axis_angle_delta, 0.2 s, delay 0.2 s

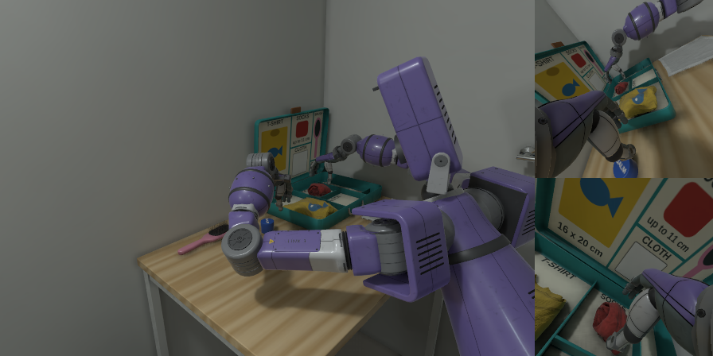R 800 -184 87, 18 5 -98, 95 24 19, 79, tips 15 0 124, 21 94 125, 4 94 126, -12 95 122. L 583 142 123, 10 -14 -98, -57 81 -17, 39, tips 15 -20 124, 21 -74 125, 4 -74 125, -13 -75 122. Base. Camera -316 707 581, 82 -46 -33, -50 -87 -2

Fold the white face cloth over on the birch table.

right position: -1.1 0.1 1.5; rotation: 0.16 -0.85 -0.51 0.9; gripper: 7.8; thumb: 0.0 0.0 0.0; index: 0.0 0.0 0.0; middle: 0.0 0.0 0.0; ring: 0.0 -0.1 0.0
left position: 0.0 0.0 0.0; gripper: 4.0; thumb: 0.0 0.0 0.0; index: 0.0 0.1 0.0; middle: 0.0 0.0 0.0; ring: 0.0 0.0 0.0
base: 0.0 0.0 0.0
